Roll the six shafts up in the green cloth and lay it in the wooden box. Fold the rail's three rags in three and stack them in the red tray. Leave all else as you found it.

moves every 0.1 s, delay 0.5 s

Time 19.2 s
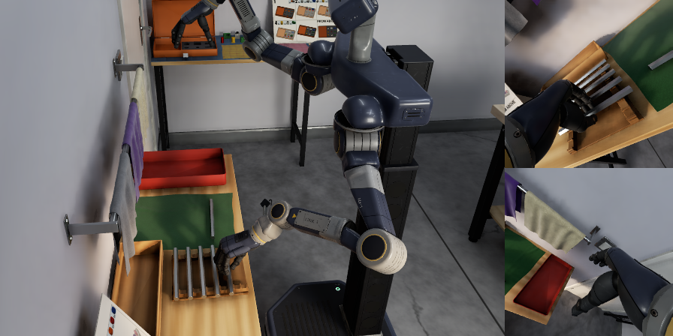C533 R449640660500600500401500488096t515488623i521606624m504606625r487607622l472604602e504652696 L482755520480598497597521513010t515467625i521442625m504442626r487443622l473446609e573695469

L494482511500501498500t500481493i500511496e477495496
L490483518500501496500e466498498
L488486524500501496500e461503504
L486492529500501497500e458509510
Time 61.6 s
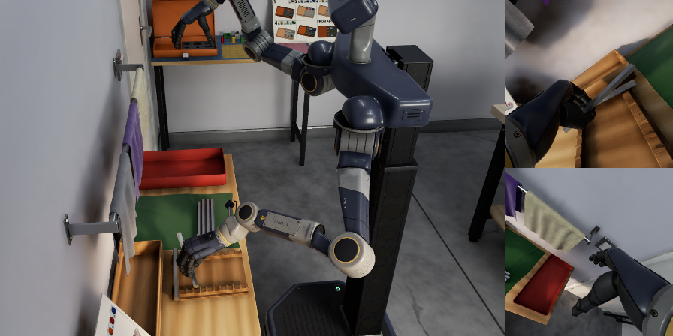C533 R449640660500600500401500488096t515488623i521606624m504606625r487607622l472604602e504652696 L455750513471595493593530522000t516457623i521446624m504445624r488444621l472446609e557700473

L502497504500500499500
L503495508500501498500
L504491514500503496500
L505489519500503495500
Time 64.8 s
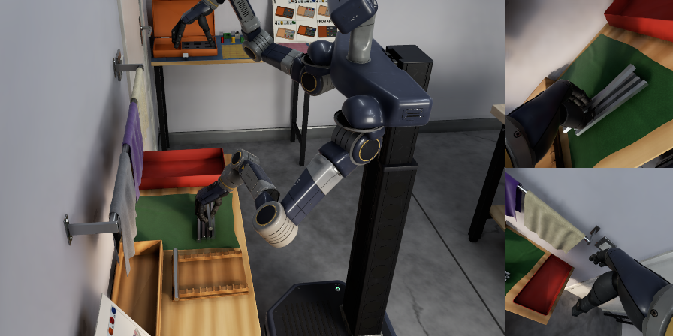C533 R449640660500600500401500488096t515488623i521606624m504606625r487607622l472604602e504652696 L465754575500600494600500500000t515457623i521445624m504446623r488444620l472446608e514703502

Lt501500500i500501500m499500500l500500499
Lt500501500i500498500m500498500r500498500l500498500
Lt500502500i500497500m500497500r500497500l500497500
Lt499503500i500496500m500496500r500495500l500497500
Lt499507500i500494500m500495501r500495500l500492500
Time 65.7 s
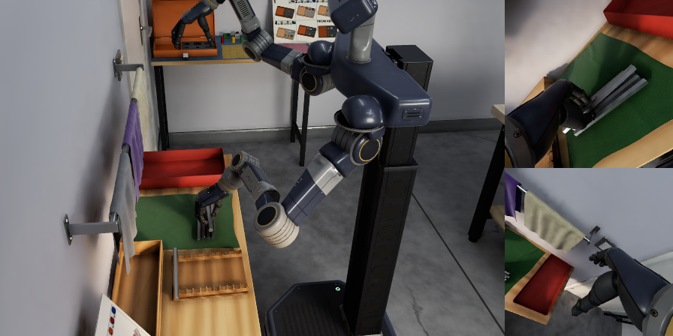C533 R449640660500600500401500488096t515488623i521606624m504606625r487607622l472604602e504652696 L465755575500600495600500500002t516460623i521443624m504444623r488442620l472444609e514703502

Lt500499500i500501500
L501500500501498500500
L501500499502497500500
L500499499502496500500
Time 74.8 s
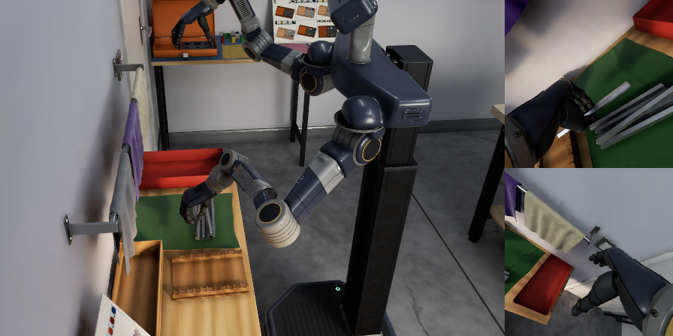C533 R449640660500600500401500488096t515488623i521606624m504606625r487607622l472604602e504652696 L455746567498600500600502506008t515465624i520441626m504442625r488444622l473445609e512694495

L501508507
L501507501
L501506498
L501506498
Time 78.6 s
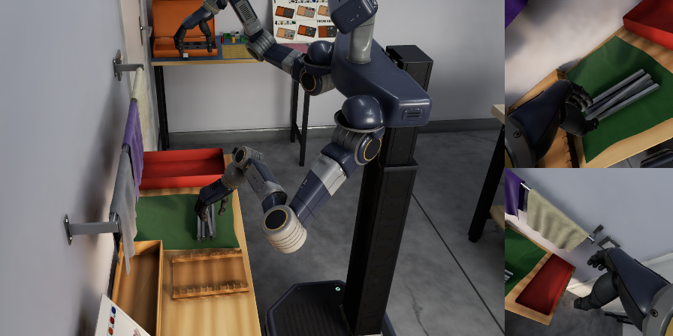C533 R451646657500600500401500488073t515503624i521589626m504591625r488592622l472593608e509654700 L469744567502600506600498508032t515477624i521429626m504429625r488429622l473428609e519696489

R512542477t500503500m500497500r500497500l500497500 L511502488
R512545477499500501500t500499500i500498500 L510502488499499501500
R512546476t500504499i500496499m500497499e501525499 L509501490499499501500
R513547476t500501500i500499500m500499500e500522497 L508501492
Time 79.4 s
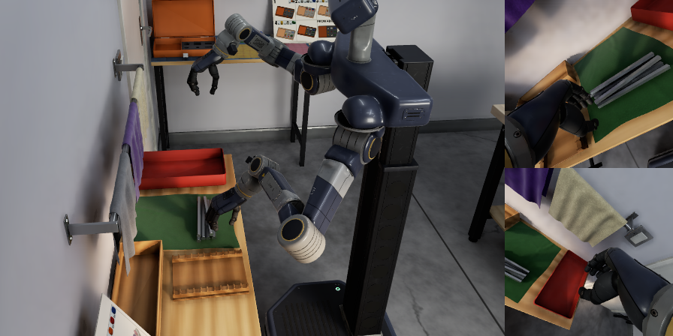C533 R460679640499600498401499488034t515522625i521571626m504570625r488571622l472573609e519666706 L478745556497600504599503511033t515477624i521429626m504429625r488429622l473427609e530697481

R511546479499500501500e502528490 L502504499
R511545480 L502505499
R511543481 L502506499
R510541483 L502506500499500500500
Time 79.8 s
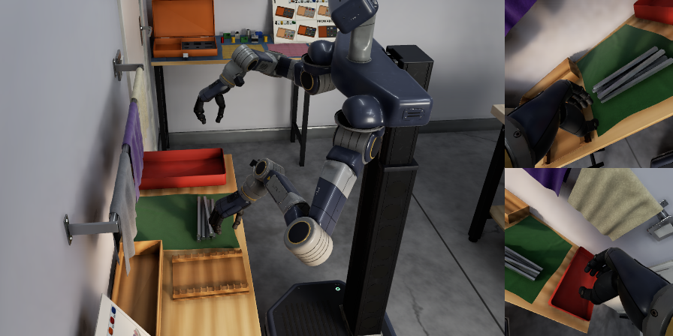C533 R464698631498600498401498488032t515523624i521570626m504570625r488571622l472573609e518675704 L480746554496600504599504511033t515477624i521429626m504429625r488429622l473427609e532696479

R508538486e505518492 L501506500
R507535489e505515493 L501506500
R506532491e505513495 L502507500
R505528493 L502507500
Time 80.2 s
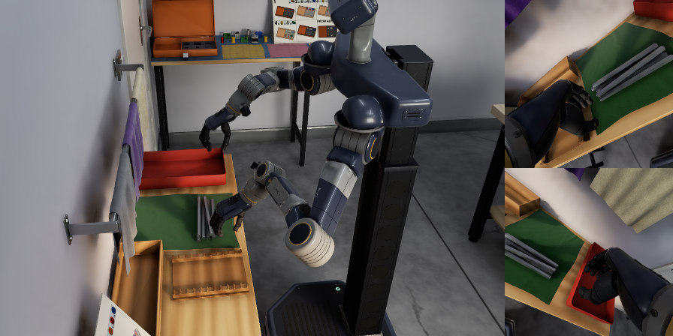C533 R470721620497600496401497489032t515523624i521570626m504570625r488571622l472573609e520692698 L481748554496600504599504511033t515477624i521429626m504429625r488429622l473427609e533697479

R504525496 L501506499
R503524497 L501505499
R503523498 L501504500
R503521498 L501503500
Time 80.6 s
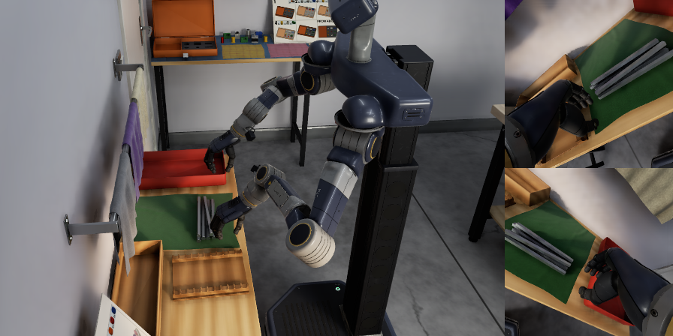C533 R473738614497600497401497488032t515523624i521570626m504570625r488571622l472573609e522699695 L481751553496600503599503511033t515477624i521429626m504429625r488429622l473427609e534698480

R502516499 L501503500
R502510499
R501505500 L501500500
hold
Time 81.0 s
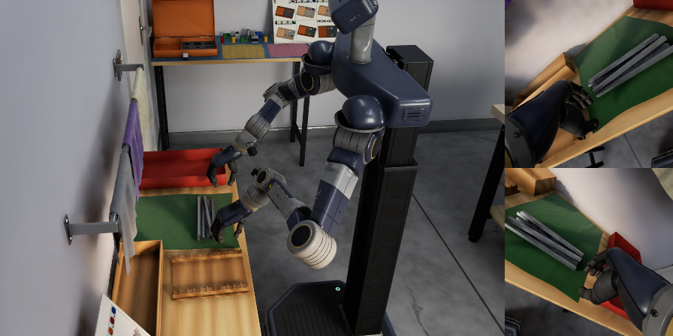C533 R474749613497600497401497489032t515523624i521570626m504570625r488571622l472573609e525703693 L481754553496600503599504511033t515477624i521429626m504429625r488429622l473427609e535699480

hold
hold
hold
R501499500
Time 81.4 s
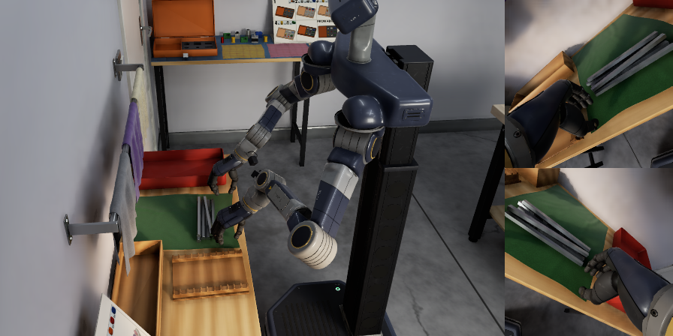C533 R475756612497600497401497489032t515523624i521570626m504570625r488571622l472573609e526705693 L481755553496600503599503511033t515477624i521429626m504429625r488429622l473427609e535699480

R501498500
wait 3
R501501500 L501501500
R501503500 L501503500
R501505501 L501504500
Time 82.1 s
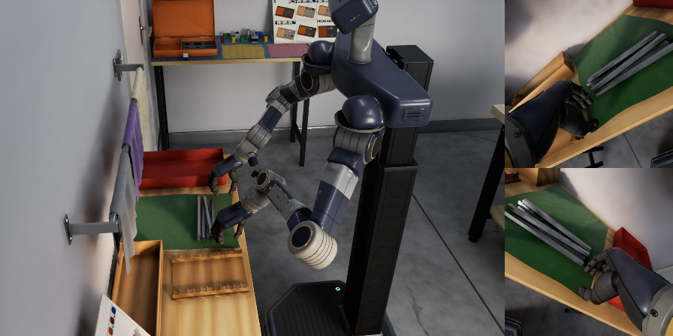C533 R475755612497600497401497489032t515523624i521570626m504570625r488571622l472573609e526705693 L481755553496600503599503511033t515477624i521429626m504429625r488429622l473427609e535699480

R501506501 L500505500
R500506501 L500507500
R500506500e499499500 L501507500
R500505500e499499500 L501505500
R501503500 L500503500
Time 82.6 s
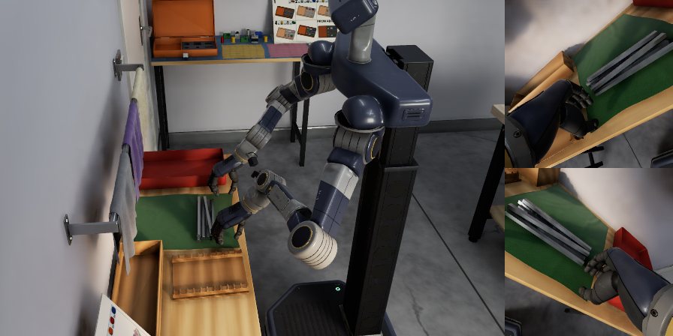C533 R475756612497600497401497488032t515523624i521570626m504570625r488571622l472573609e527705693 L481756553496600503599504511033t515477624i521429626m504429625r488429622l473427609e535700480

hold
hold
hold
R499502500 L499502499
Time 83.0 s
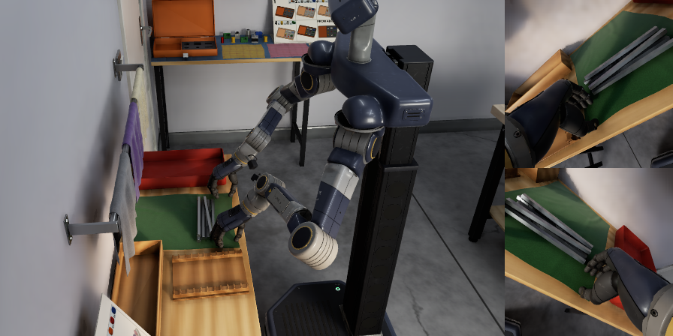C533 R474759612497600496401497488032t515523624i521570626m504570625r488571622l472573609e527705693 L481759553496600503599503511033t515477624i521429626m504429625r488429622l473427609e536701480

R497502500 L498502499
R496502500 L496501499t501499501
R495502500500500501500 L495501499
R495502500t501502500 L496501499
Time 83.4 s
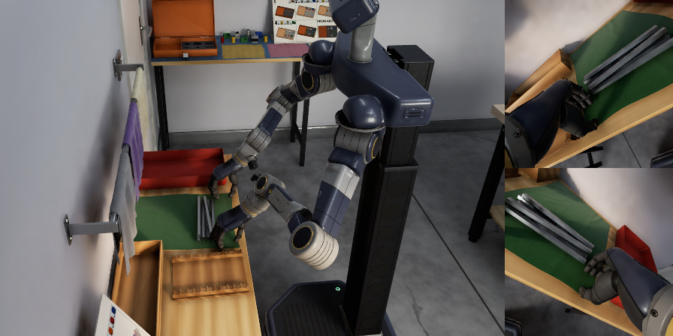C533 R474759612497600496401497488031t515524624i521570626m504570625r488571622l472573609e527705693 L481759553496600503599503511033t514477624i521429626m504429625r488429622l473427609e535701481

R496502500 L497502499t501497500
L498502500t501497499
Rt501503500 Lt501496499
hold
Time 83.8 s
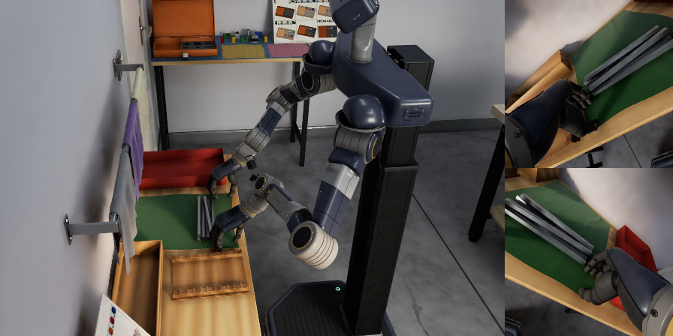C533 R473759612498600496401497488034t515521624i521570626m504570625r488571622l472573609e526705692 L480759553497600503599503511035t515479625i521429626m504429625r488429622l473427609e535700481

Rt501504500
hold
hold
Rt500505500i500495500m500497501r500496500l500497500 Lt500496500i500504500m500504500r500504500l500503500
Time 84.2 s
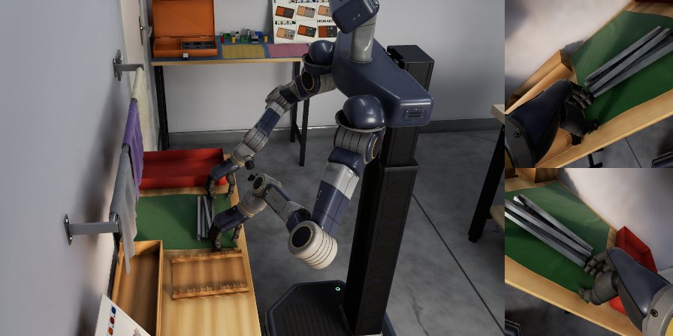C533 R472759612497600496401497488033t515522624i521570626m504570625r488571622l472573609e526705692 L479759553497600503599503511032t515476624i521429626m504429625r488429622l473427609e535700481

Rt500506500i500494500m500496501r500495500l500495500 L499501499t500495500i500506500m500505500r500506500l500504500
R499502501i500494500m500495500r500495500l500495500 Li500506500m500505500r500506500l500505500
Rt500505500i500494500m500494500r500495500l500495500 Lt500496500i500506500m500506500r500506500l500505500
Rt500505500i500494500m500494500r500495500l500495500 L500501500t499496500i500506500m500506500r500506500l500505500
Rt500505500i500493500m500494500r500494500l500494500 Lt499496500i500506500m500506500r500506500l500506500
Rt500506500i500493500m500494500r500494500l500494500 Lt500496500i500507500m500506500r500506500l500506500
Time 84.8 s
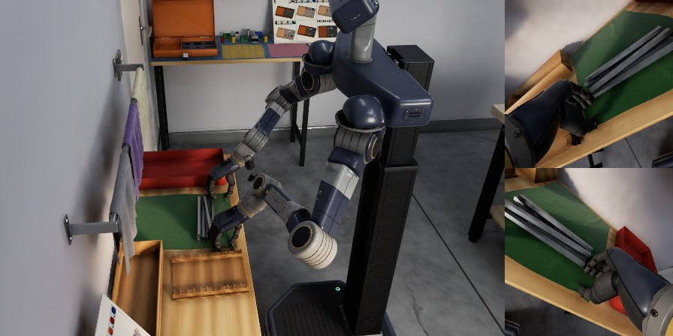C533 R472759612497600496401497488026t515526625i521566626m504568626r488568622l472570609e526705692 L479759553496600503599503511026t515474624i521433626m504432626r488432622l473430610e535700481

Rt499506500i500493500m500494500r500494500l500494500 Lt500495500i500507500m500506500r500506500l500506500
Rt499506499i500493499m500494499r500494500l500494500 Lt500495500i500507500m500506500r500506500l500506500
R500502500t500506499i500492498m500494499r500494500l501494500 Lt500495500i500507499m500506500r500506499l500506500
Rt500506500m500494500r500494500l501494500 L499501500t500494500i500507498m500506500r500506499l500506500e497498499
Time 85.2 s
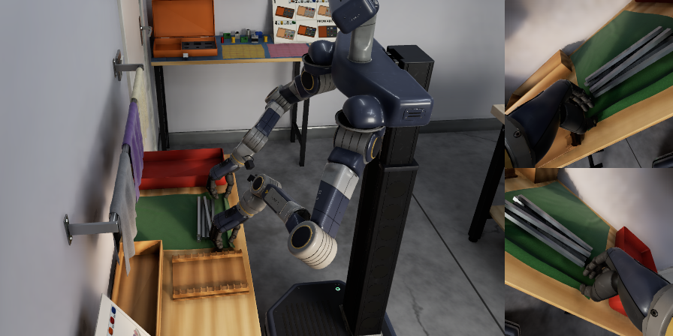C533 R472759612497600496401497488014t516531625i521559626m504561626r488561622l472563609e526705692 L478759553496600503599503511015t515470624i521440626m504440626r488440622l472436610e535700481

R500501500m500495500r500494500l500494500 Lt500494500m500506500r500506500l500506500
Rt500505500m500495500r500495499 Lt500494500l501505499
Rt500508499 Lt500492499r500502500
Rt500508499 Lt500491499
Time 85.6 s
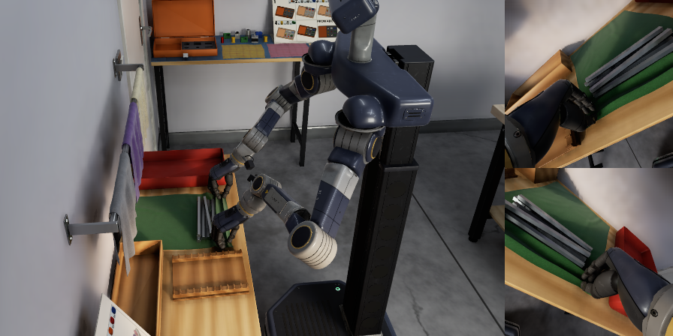C533 R472759612497600496401497488000t515537624i521550625m504553625r488554622l472555610e526705692 L478759553496600503599503511002t515465625i521448626m504447626r488448622l472444610e535700481

Ri499500500 Lt500494499i500499500m501502499
Rt500508497i499497499m500497499 Lt500491497i500503499m501504498
Rt501511496i499494498m500497498 Lt501488495i499505498
Rt501511496
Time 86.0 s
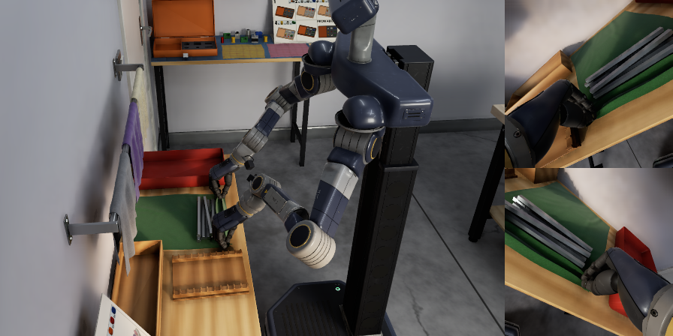C533 R471759612497600496401496488000t515539625i521548625m504548626r487547621l472550610e525705692 L478759553496600503599504511000t515461626i521452625m503451626r487453622l473451609e534700481

Lm500505498
Li500505498
hold
Rt503518493i499489496m501495498 Lt502481492i499510496m501506496
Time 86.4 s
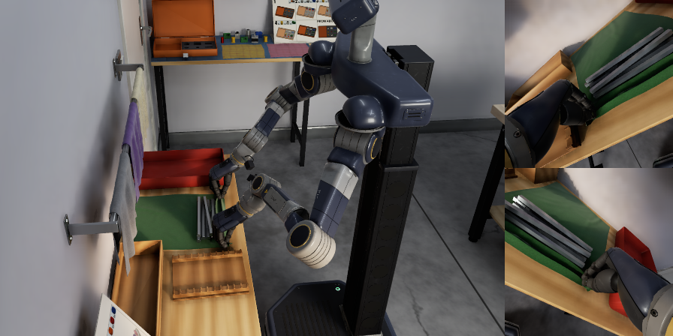C533 R471759612497600496401496488000t514542625i521550625m504547626r487547621l472549610e525705692 L478759553496600503599504511000t515459625i521451625m504451626r487453622l473451609e534700481

Rt504528486i498484493m501493496 Lt503472487i498515494m502509495
R500500501t505531484i498482492m501492496 L501500499t504469484i498517492m502510494
R500497500 L500496500
R499492500m502493496 L500492500t504473486
R499488500 L500489500
R500488500t506526486 L499489500
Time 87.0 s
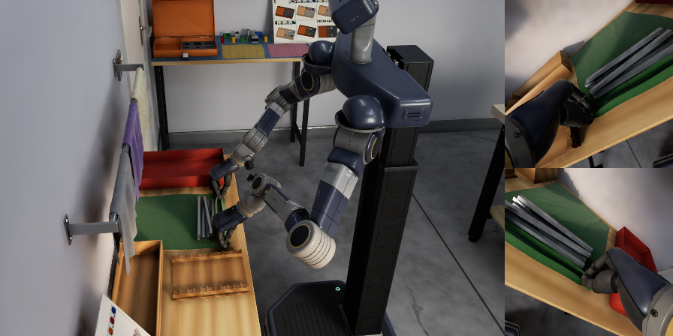C533 R471759612497600496401496488000t514544624i521550625m504546625r487547621l472549610e526705692 L478759553496600503599504511000t514457624i521450625m504453625r487453622l473451609e534700481

R500491500 L499491500
R500495500 L500494500t501502501i499502499m500496500r500496500l500496500
Rt501496502i499503501m499504500r500504500l501503500
Lt501497499i499505498m500498500
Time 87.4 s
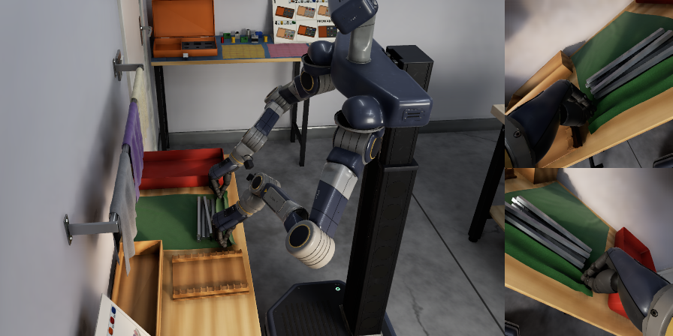C533 R471757612497600496401496489000t513548623i522547625m504546625r487547621l472549610e525705692 L478757553496600503599504511000t514453623i522450626m504454625r487453622l473451609e533699480

Rt501496501 Lt502483493i498512495m501503498
Rt502500500i499496499m500501500 Lt503481491i498514494
Rt502505498i499493497m500499499
Rt503509496i499491496m500498498 Lt503482491m500504497
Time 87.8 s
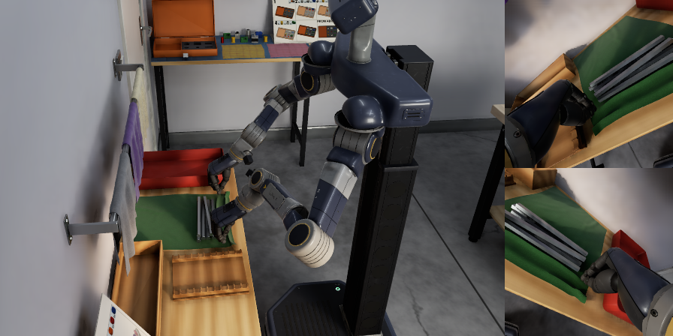C533 R470754612497600496401496489000t514547623i522548625m505547625r487547621l472550610e524704692 L477754553496600503599503511000t514455624i522448626m504452625r487451621l473449609e533698480

Rt503510496i498490496 Lt503481490i498516493m500505497
Rt504516493i498487495m501496498 Lt504480490
Rt504519491i498485494m501494498 Lt504480490i497516493m501506497
Rt504514494i498487495m501496498 Li495514494
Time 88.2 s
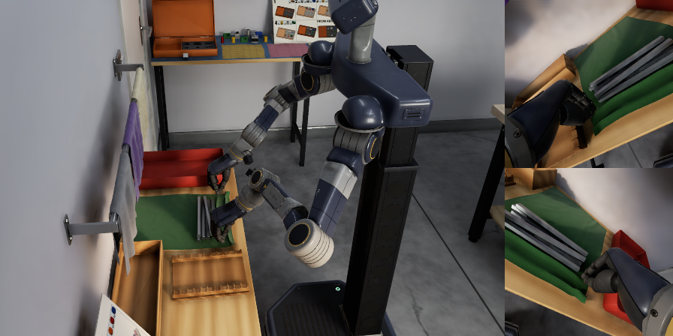C533 R470754612497600496401496488000t514547623i522552626m504549625r487551621l473552610e524704692 L477754553496600503599503511000t514453623i522447626m504451625r487449622l473447609e533698480

Rt503508497i498492497m500497499 Lt503483491i495510495m501505497
Rt502505498i497494498m500498499 Lt503484492
Lt504482491i498513494m500507497
Rt502503499i498494498m501499499 Lt504479488i497514493m500508496
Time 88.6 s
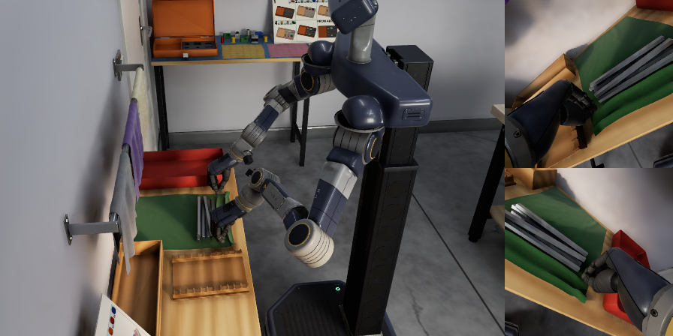C533 R470754612497600496401496488000t514550622i522552626m504550625r487551621l473552610e524704692 L477754553496600503599503511000t515451622i525450625m504451624r487449622l473447609e533698480

Rt502502499 Lt504481490i497513494
Rt503504498i499493497 Lt504485492i498511495m502507497
Rt503507497i499492497m500498499 Li500512495
Rt503513494i499488495m500496498 Lt506484492
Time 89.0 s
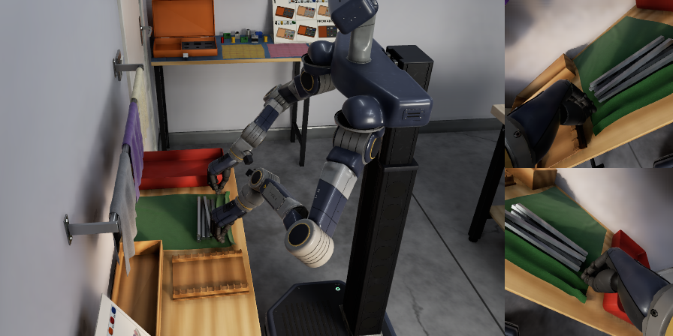C533 R470754612497600496401496488000t513549623i522552626m504549625r487551621l473552610e524704692 L477754553496600503599503511000t514448621i523452625m504450625r487449622l473447609e533698480

Rt504518492i498485494m500495497 Lt505483491i499512494
Rt504516492i498486494 Lt507483492i501511495m501509496
Rt504514494i499488495m501496498 Li502511495
Rt504512495i500489495 Lt508481491
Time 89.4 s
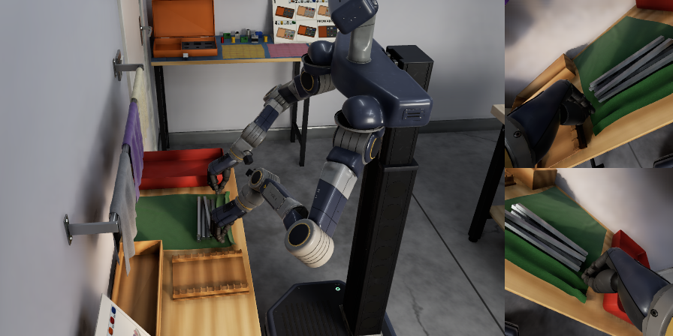C533 R470754612497600496401496488000t514548623i521552626m504549625r487551621l473552610e524704692 L477754553496600503599503511000t512448621i520452625m503448625r487449622l473447609e533698480

Rt504513494i498489495 Lt507483491
Rt503514493 Lt505485493i499510496m501508496
Rt504516492i497487495m501494497 Lt505486493
Rt504517492 Lt505487494i499509496
